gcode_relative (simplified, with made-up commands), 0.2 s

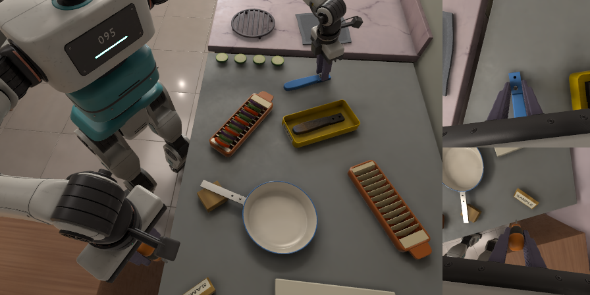R 569 -268 241, -1 0 -100, 16 -99 0, 28. L 514 535 30, 9 15 -98, 85 -53 0, 26. Base. Camera 758 -242 798, -36 35 -86, 75 66 -4

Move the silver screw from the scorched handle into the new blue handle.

T1 G91 G1 X0.0 Y0.0 Z0.0 A0.0 B0.0 C0.0 S0.0
T2 G91 G1 X0.0 Y0.0 Z1.0
